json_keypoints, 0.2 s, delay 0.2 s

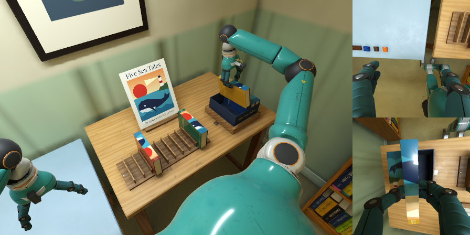R 498 -469 219, -12 -18 -98, -2 98 -18, 22, tips 0 -19 145, 12 20 146, -12 20 146. L 359 345 240, 0 0 -100, 0 -100 0, 126, tips 0 75 145, 12 -74 147, -12 -74 147. Base. Camera -28 170 783, 61 -37 -70, -56 -83 -5
{"right": {"points": [512.8, -447.1, 336.1, 498.4, -489.6, 222.8, 497.5, -448.4, 215.2], "thumb": [0.0, -19.2, 144.8], "index": [11.5, 19.9, 146.5], "middle": [-11.5, 19.9, 146.2]}, "left": {"points": [359.2, 344.5, 359.9, 359.2, 271.5, 239.9, 359.0, 417.6, 239.9], "thumb": [0.0, 75.1, 145.4], "index": [11.5, -74.0, 146.6], "middle": [-11.5, -74.0, 146.6]}, "base": [0.0, 0.0, 0.000]}

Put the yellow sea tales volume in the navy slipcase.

{"right": {"points": [505.7, -449.1, 310.0, 495.8, -485.1, 195.2, 495.1, -458.2, 190.1], "thumb": [0.0, 3.6, 134.1], "index": [11.5, -0.1, 138.5], "middle": [-11.5, 1.5, 139.2]}, "left": {"points": [358.7, 344.7, 360.1, 358.8, 271.7, 240.1, 358.6, 417.8, 240.0]}, "base": [-0.1, -0.1, 0.000]}
